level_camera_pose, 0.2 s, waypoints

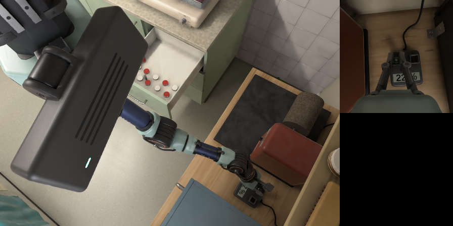R 290 1106 62, 51 77 -39, -61 0 -79, 13. Base. Camera 1337, -8 93 36, 100 8 0
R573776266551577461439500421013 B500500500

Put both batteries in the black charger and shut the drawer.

R573776266551577461439500421032
